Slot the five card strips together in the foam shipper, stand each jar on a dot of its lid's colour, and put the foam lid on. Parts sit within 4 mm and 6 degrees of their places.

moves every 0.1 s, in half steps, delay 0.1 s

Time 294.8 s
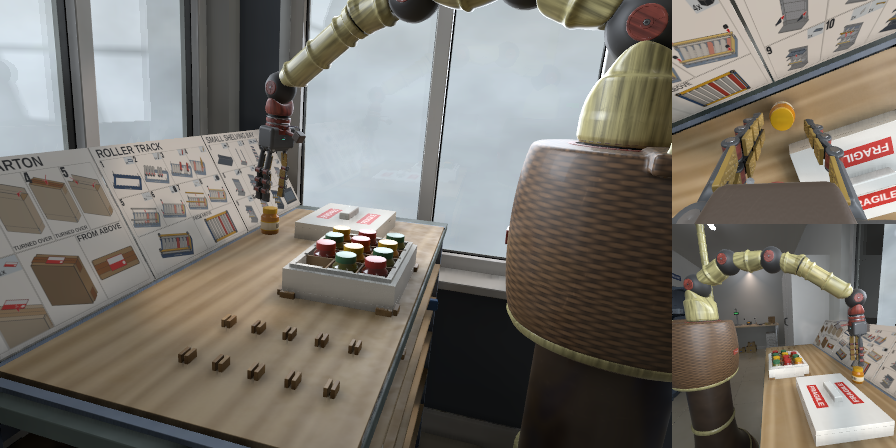C514 R461561580493600505560500580060e542442521

R501496496
hold
hold
hold
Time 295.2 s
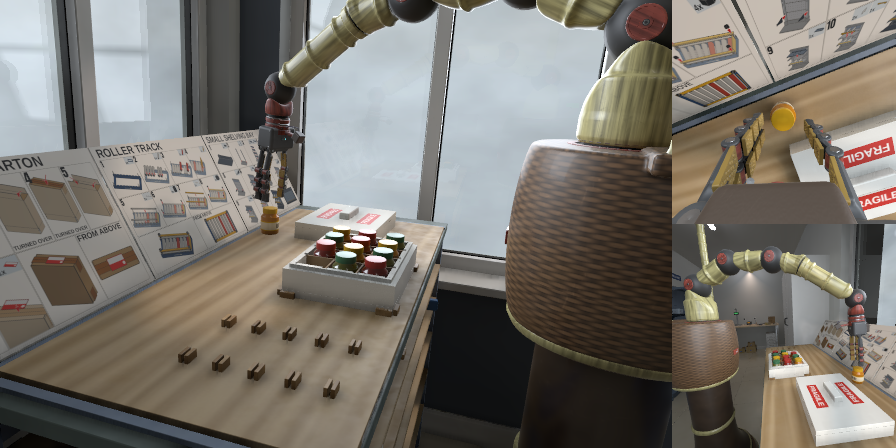C514 R461561580493600505560500580060e541441521

R499518496
R497538496500500500492
R497546496
R498534500500500500472
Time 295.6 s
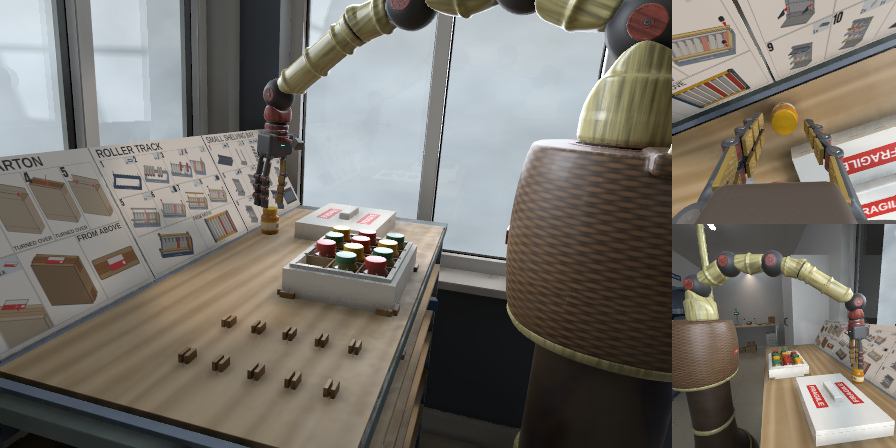C514 R460566579493600505560500580060e541445521

R502516500
R504504499
hold
hold
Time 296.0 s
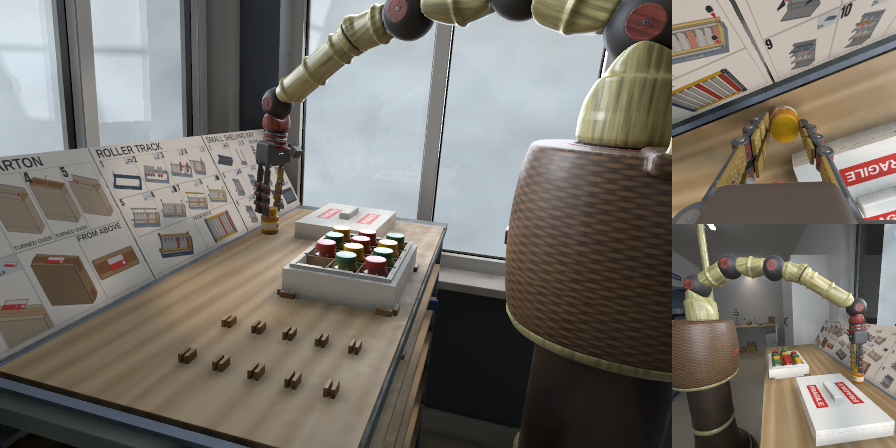C514 R460570580493600505560500580040e540450522

hold
hold
hold
hold
R504494497
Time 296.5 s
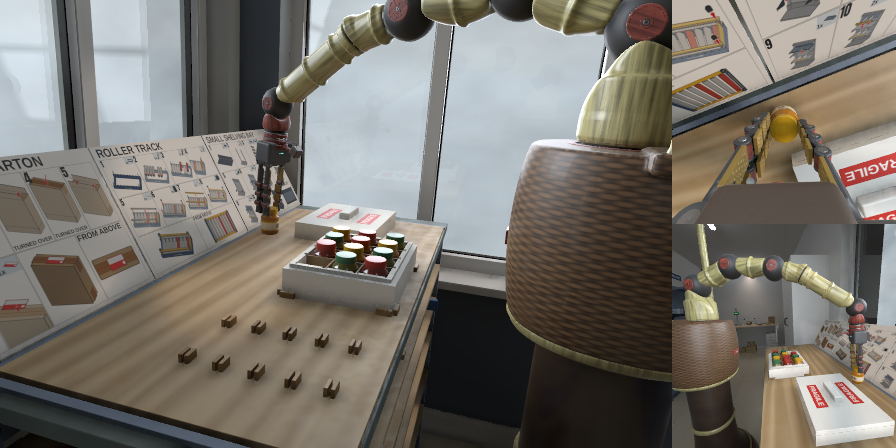C514 R460570580493600505560500580040e540451522

hold
hold
R504468497
R502438498
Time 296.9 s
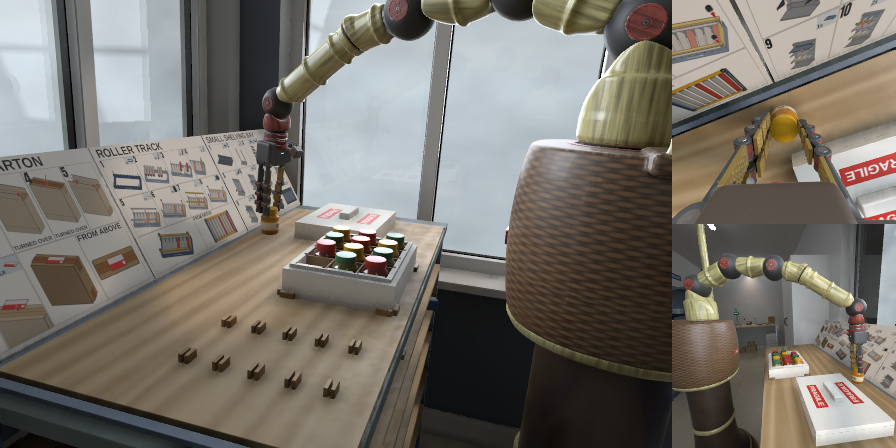C514 R460570580493600505560500580040e540450522

R500404498
R505394493
R509400481
R517422461
